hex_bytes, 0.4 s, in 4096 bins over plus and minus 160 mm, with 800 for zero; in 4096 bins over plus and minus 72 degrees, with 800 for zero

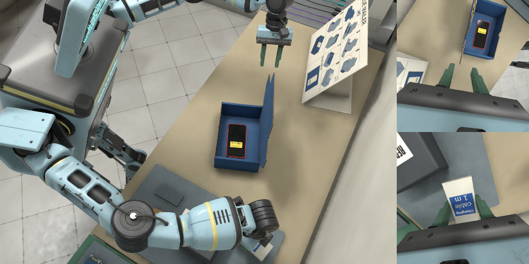R 142 1009 265, 0 100 0, 68 0 74, 54. L 231 833 821, -5 93 -37, -99 0 13, 39. Base. Camera 1072, -2 84 54, 100 2 0

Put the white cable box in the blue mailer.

9EC85951F80480C8B799C800800800800800800A55800800800
